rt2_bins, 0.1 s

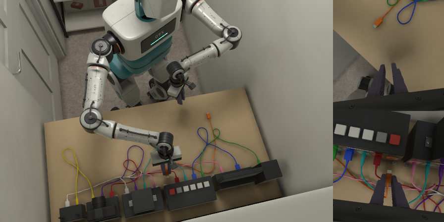R 585 -329 880, 26 -14 -95, -47 -88 0, 16. L 368 -33 895, 22 7 -97, 36 -93 1, 18. Base. Camera 719 -552 2255, -24 29 -93, 67 74 5

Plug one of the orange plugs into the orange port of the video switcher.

0 132 125 125 128 128 128 254 128 128 128 128 128 128 219 128 128 128
